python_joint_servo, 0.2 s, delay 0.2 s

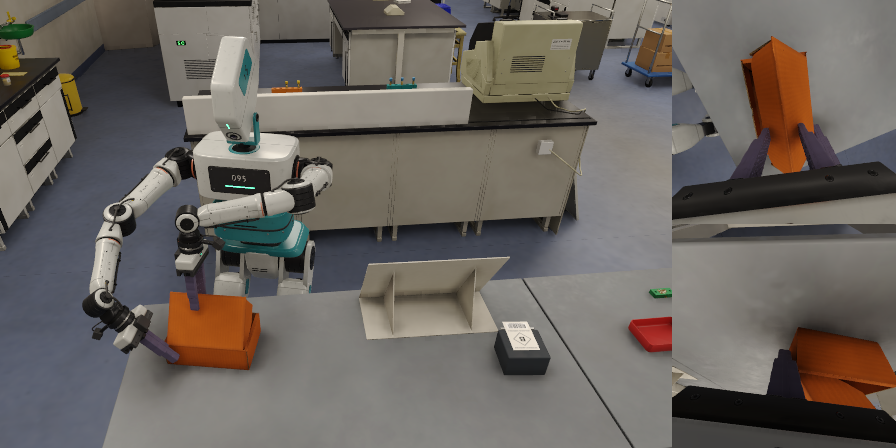R joints 81 18 -100 36 -43 71 -91, 609 -81 50, -7 64 -77, -99 -12 0, 0. L joints 107 4 -101 75 -78 83 -17, 502 -29 179, 12 1 -99, 99 6 12, 51. Torso joints 308. Base. Camera 1526 520 1164, -83 -12 -55, -15 99 1
right.servo_j([1.415, 0.314, -1.748, 0.636, -0.756, 1.244, -1.580])
right.gripper.move(0.000)
left.servo_j([1.860, 0.063, -1.769, 1.317, -1.358, 1.447, -0.292])
left.gripper.move(0.051)
torso.move(0.308)
base.move(0.000, 0.000, 0.000)

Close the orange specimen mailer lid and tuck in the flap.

right.servo_j([1.414, 0.311, -1.748, 0.630, -0.755, 1.247, -1.581])
left.servo_j([1.905, 0.077, -1.909, 1.705, -1.685, 1.270, 0.138])
